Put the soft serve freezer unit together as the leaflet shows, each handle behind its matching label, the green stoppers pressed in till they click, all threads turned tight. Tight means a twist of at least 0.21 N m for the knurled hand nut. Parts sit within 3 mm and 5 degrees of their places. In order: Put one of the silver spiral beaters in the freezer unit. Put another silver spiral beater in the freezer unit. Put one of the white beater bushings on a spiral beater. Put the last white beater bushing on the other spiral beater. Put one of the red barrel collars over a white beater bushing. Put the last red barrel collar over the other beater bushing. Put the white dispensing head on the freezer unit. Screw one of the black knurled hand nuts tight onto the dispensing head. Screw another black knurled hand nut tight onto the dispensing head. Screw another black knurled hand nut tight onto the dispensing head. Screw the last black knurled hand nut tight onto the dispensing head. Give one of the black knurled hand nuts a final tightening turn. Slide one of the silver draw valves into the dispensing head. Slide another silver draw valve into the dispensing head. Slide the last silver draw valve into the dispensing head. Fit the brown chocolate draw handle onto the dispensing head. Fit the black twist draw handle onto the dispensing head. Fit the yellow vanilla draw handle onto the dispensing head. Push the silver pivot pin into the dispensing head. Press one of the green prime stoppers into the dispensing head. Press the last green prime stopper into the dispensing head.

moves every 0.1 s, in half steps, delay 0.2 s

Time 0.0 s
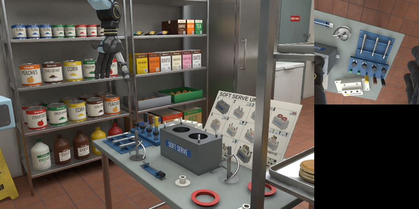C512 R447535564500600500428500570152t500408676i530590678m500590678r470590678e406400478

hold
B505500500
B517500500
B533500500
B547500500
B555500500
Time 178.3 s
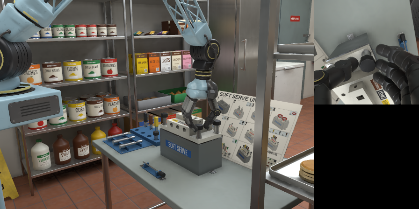C512 R535577502494600503401494485029t500473676i530524678m500526678r470524678e477420456

Rt500511496i500496499m500493498r500495498
Rt500521491i500491497m500486496r500490496
Rt500528487i500486495m500482494r500486495
R497500501500510500500t500526488
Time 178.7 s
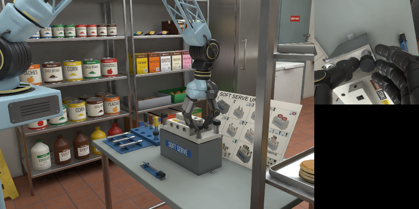C512 R535577502494600503401495486026t500476675i530521677m500525678r470520677e477420457

R496498500500550500500t500525489i500493498m500480494r500494498
R494498500500592500500t500523490i500498500m500479494r500498500
R493498502500612500500t500521491i500500501m500480495r500500501
R495498502500614500500t500519492i500502501m500481495r500502501
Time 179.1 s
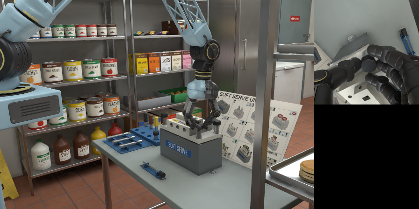C512 R536577502495600504400495508024t500479674i530509673m500527678r470508673e476420458

R494498504500614500500t500517493i500503501m500482495r500503501
R496498505500614500500t500514495i500504502m500484496r500504502e471484564
R495498507500614500500
R496498509498612499500t500513495m500485496
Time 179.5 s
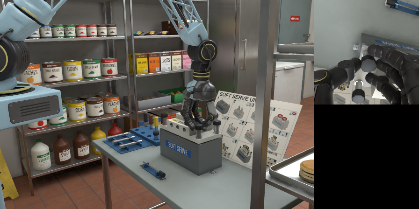C512 R536577501499600507437494577025t500478675i530511674m500527678r470510674e472416466

R500500506498612499500i500502500m500486496r500502500
R502500507498610499500t500512495i500502500m500487496r500502500
R502500507501608498500t500512496m500488497
R502500507501608498500t500513495
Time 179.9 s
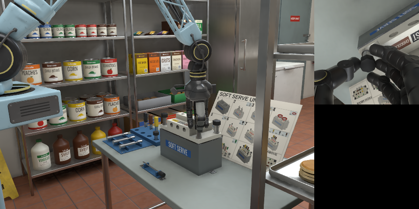C512 R535577501503600505510494599025t500477675i530513675m500526678r470512675e466414479

R502500505498608499500t500517494i500499500m500487497r500499500
R504500506498608499500m500486496r500498500e470516587
R504500506498608499500t500518494i500498500
R505500504500606500500t500517494
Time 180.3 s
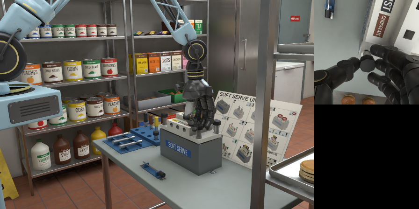C512 R535577502506600501576495565025t500477675i530514675m500525679r470513675e461415493

R505500504500604500500t500516494
R506500502498604499500t500514495i500501500m500487496r500501500
R506500502498604499500t500513495i500502500m500488496r500502500e476538577
R506500502498604499500t500512496m500489497
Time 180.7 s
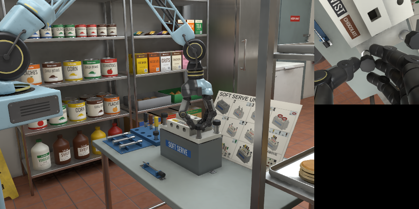C512 R534577502505600497600495497025t500477676i530513675m500525679r470512675e456419508

R506500500500602500500i500502501r500502501
R504500500500602500500t500513495i500501500m500488496r500500501
R504500500500604500500t500514495i500499500m500487496
R504500500498604499500e490546554
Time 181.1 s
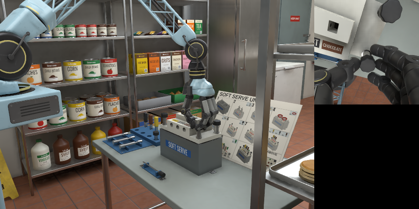C512 R535577502501600494573495431025t500477676i530515676m500525679r470514676e452426522

R503500499498604499500
R503500497500604500500t500512496
R501500496500602500500t500511496i500501500e497540535
R501500496500602500500t500510497m500487497r500501500
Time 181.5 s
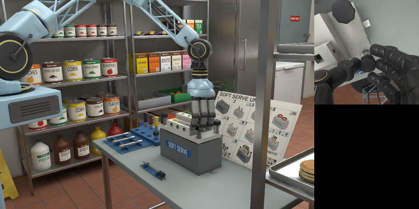C512 R535577503497600494508494400025t500477675i530514676m500526679r470513676e450434532

R499500497500602500500i500502501m500488497
R499500497500600500500e499534525
R499500497499592502500t500507498m500491498
R498498499499560502500t500503499i500500499m500497499
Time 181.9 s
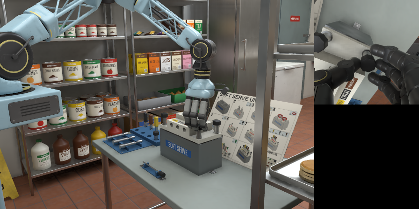C512 R536577502494600498440495420026t500477676i530515676m500526679r470514676e450442538

R497496501502518501500t500500499m500501500
R497488501500464500500
R497480501500422500500t500500499i500501500m500501500r500501500e493470484
R498482499500402500500t500499500i500502500m500501500r500502500e493464478
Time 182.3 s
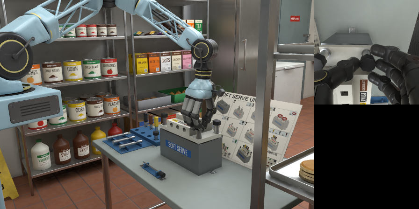C512 R536576502493600500418494443028t500475676i530515675m500527679r470514676e450445541

R498492499500398500500t500497500i500504500m500503499r500504500e497464475
R500498500501398498500t500495500i500508501m500504499r500509500e500464472
R499500502500398500500i500509502m500502499r500510501
R497500501500398500500i500507502m500499500r500508501
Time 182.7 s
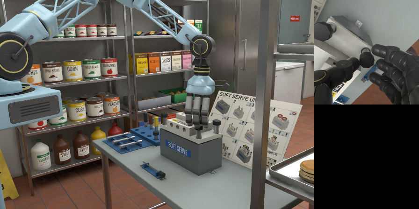C512 R535574502495600495473494404031t500474676i530518675m500529679r470517676e449439537

R500500500500398500500i500505501r500505501
R500498500500398500500i500503501m500498500r500503501
R500498500500400500500m500498500
R498498499501400498500e509462450
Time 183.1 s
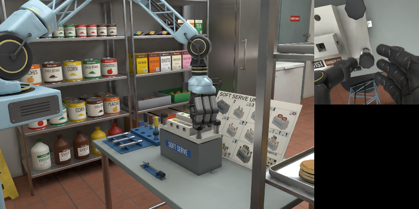C512 R535574502499600493544494411035t500471675i530526677m500529678r470526677e450431529

R499500497501398498500
R498500499500398500500
R500498500500400500500
R500498500500400500500
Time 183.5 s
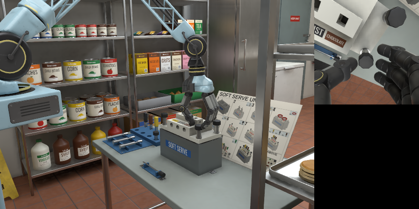C512 R535574502504600494593494463033t500471675i530527678m500527678r470527678e451423519

R499498497502398501500
R499500497502398501500
R501500498500400500500e524482434
R500500500500398500500
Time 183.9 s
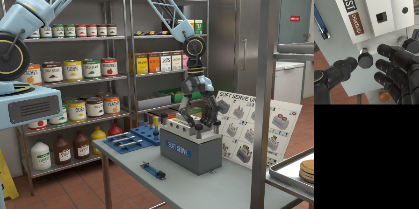C512 R535574502507600498594494534033t500471675i530527678m500527678r470527678e455416505

R500498500500396500500
R501498496500394500500
R501500496502394501500
R500500500501394503500e527500436
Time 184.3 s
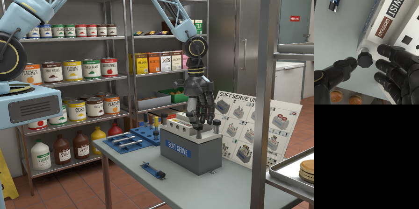C512 R535574502506600503547495588033t500471675i530527678m500527678r470527678e460413491

R501500498500392500500
R500500500500390500500
R500500500502390501500
R503502499502390501500
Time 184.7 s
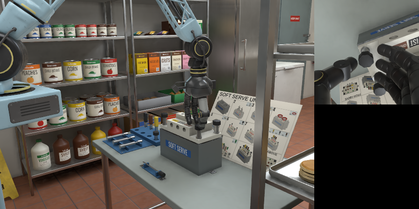C512 R535574502502600506472495596033t500471675i530527678m500527678r470527678e465413478

R501512498500390500500
R500518500500394500500i500499500m500498500r500499500e530526460
R501516503500428500500t500504500i500495500m500495500r500495500
R502510501t500507500i500492500m500492500r500492500
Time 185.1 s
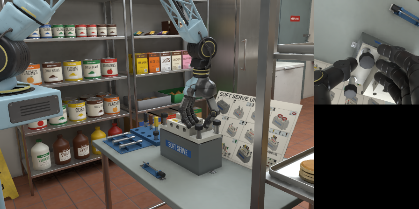C512 R535575502497600505412495548033t500471675i530527678m500527678r470527678e471415466

R500504500500496500500t500510500i500489500m500499500r500490500
Rt500501500i500500499m500498499r500500499
Rt500509496i500498498m500492497r500498498
Rt500519491i500494496m500485495r500493496
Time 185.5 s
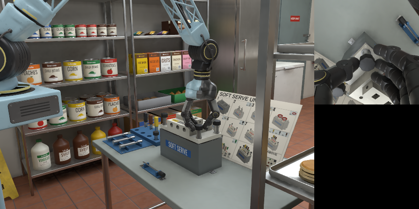C512 R536577502496600505404495527027t500475676i530519678m500526679r470519678e474418463

R498500499500506500500t500525488i500489496m500481494r500489496
R498500499500538500500
R496500500500574500500t500524489i500493498m500479493r500493498
R495498502500598500500m500478493
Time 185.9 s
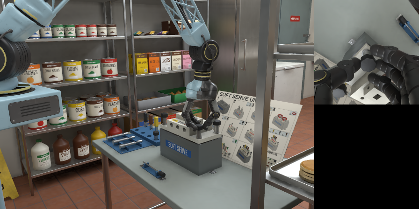C512 R536577502496600505405494530024t500478674i530512674m500526678r470512674e474418463

R495498502500604500500t500524490
R494498504500604500500i500498500m500477493
R496498505498604499500
R495500509498604499500e470492572
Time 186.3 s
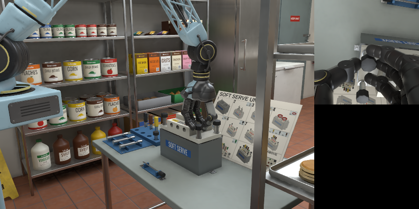C512 R536577501499600507444494583024t500479674i530507673m500526678r470507673e471416469

R496500509498604499500e468494576
R498500510500604500500e470498576
R498500510500604500500e471502575
R500500511498604499500
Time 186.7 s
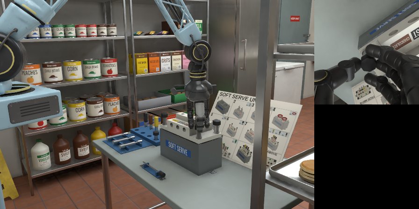C512 R535577501504600505514494599024t500479675i530506673m500526678r470507673e466414481

R502500511498604499500
R503500510498604499500
R505500508500604500500
R505500508498604499500
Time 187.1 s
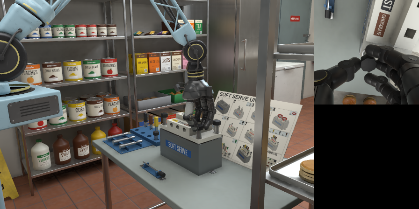C512 R534577501506600501577495564024t500479675i530506673m500526678r470507673e461415495

R506500507498604499500
R508500507498596499500e477532575
R509500505500586500500e482532564
R509500506500580500500
